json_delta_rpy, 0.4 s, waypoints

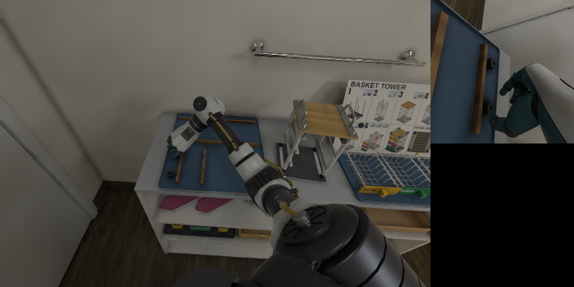R 539 -321 50, 49 12 -87, -24 97 0, 23, tips 15 20 124, 15 73 125, 6 44 74, -10 40 66, -22 39 60. Base. Head -43 43. Camera 84 -61 627, 49 -50 -72, -68 -73 4

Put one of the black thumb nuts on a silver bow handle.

{"arm": {"position": {"x": 17.4, "y": 4.6, "z": -30.9}, "thumb": {"thumb_x": 0.1, "thumb_y": -0.1, "thumb_z": 0.0}, "index": {"index_x": -0.1, "index_y": 0.0, "index_z": 0.0}, "middle": {"middle_x": -0.1, "middle_y": -0.7, "middle_z": 0.2}, "ring": {"ring_x": -0.9, "ring_y": 0.1, "ring_z": -0.4}, "little": {"little_x": 0.2, "little_y": 0.0, "little_z": 0.1}}, "head": {"pan": 0.1, "tilt": -0.1}}
